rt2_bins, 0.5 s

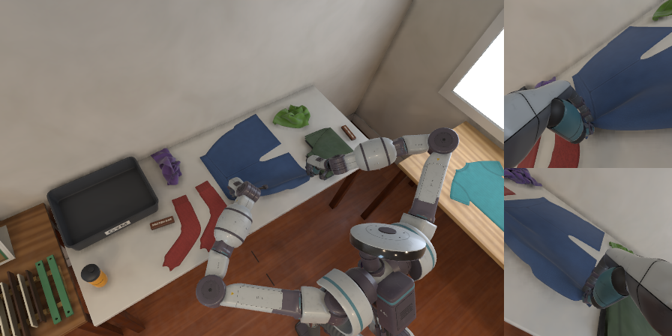R 685 -203 84, -1 -1 -100, 100 0 -1, 0, tips 19 48 154, 27 66 155, 6 65 154. L 793 210 61, 0 1 -100, -100 0 0, 0, tips 22 -49 152, 29 -68 153, 5 -64 153. Base. Camera 161 686 1546, 41 -36 -84, -55 -83 8

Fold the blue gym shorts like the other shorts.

0 154 128 176 128 126 128 255 128 128 128 128 128 128 128 128 128 138 127 153 128 128 128 255 128 128 128 128 128 128 128 128 128 128 128 128
